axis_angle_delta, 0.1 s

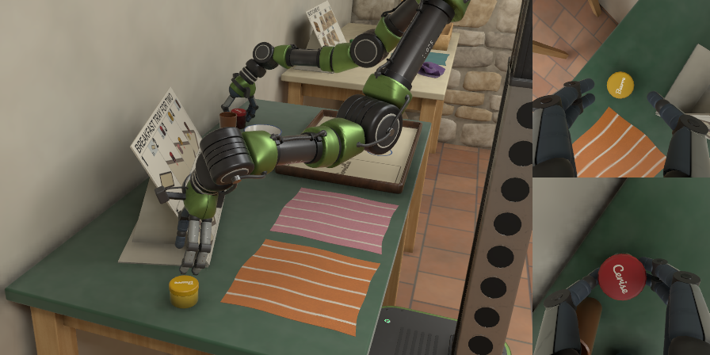R 746 -273 37, 18 -18 -97, -70 -71 0, 45, tips 0 -31 145, 12 31 147, -12 31 147. L 469 687 105, 20 16 -97, 62 -78 0, 73, tips 0 46 145, 12 -45 147, -12 -45 147. Base. Camera 29 1556 696, 29 -87 -41, -94 -33 4

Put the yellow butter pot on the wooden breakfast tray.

right position: -0.4 0.1 2.0; rotation: -0.07 0.09 0.99 0.8; gripper: 3.0; thumb: 0.0 1.2 -0.3; index: 0.0 -1.1 -0.2; middle: 0.0 -1.1 -0.2
left position: 0.0 0.0 0.0; gripper: 7.3; thumb: 0.0 0.0 0.0; index: 0.0 0.0 -0.1; middle: 0.0 0.0 -0.1
